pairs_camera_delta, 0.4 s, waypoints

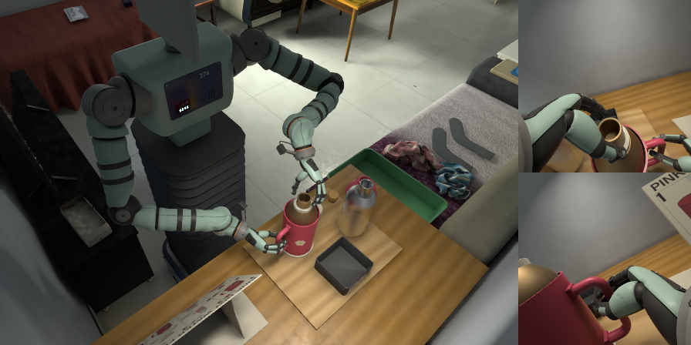R 73 212 1135, 92 -2 38, 27 73 -63, 5, tips 13 30 105, 18 48 105, 3 48 105. L 135 73 1072, -29 87 39, -82 -44 37, 57, tips 13 -5 105, 18 -73 105, 4 -75 105. Base. Camera 1924, 2 -66 -75

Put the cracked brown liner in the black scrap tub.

R: position x=+0 y=+0 z=+0 grip=-1 thumb thumb_x=+0 thumb_y=+1 thumb_z=+0 index index_x=+0 index_y=+0 index_z=+0 middle middle_x=+0 middle_y=-1 middle_z=+0 | L: position x=-1 y=+6 z=+6 grip=+2 thumb thumb_x=+0 thumb_y=+1 thumb_z=+0 index index_x=+0 index_y=+0 index_z=+0 middle middle_x=+0 middle_y=+0 middle_z=+0 | base forward=+0 left=+0 turn_left=+0.0
